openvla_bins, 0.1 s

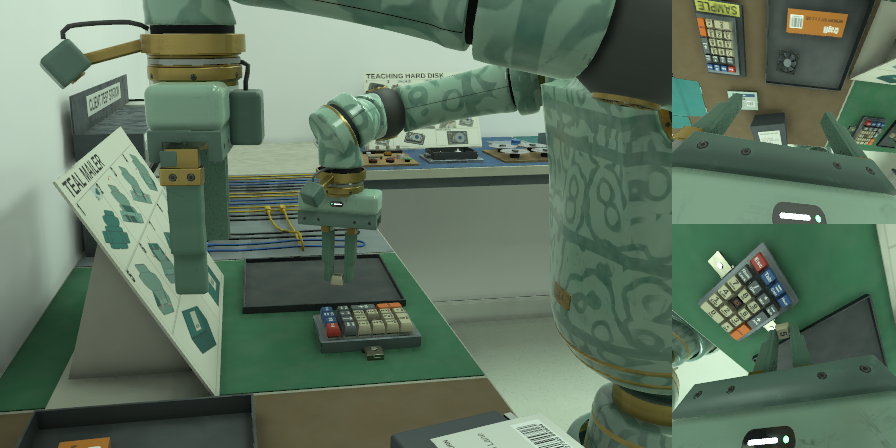R 4 69 983, -2 96 27, -97 -8 21, 18. L -96 17 502, 0 96 27, -3 -27 96, 110. Base. Camera 408, 0 -96 -27

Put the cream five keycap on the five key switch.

136 133 119 127 113 122 30 128 128 128 128 128 128 255 128 128 128
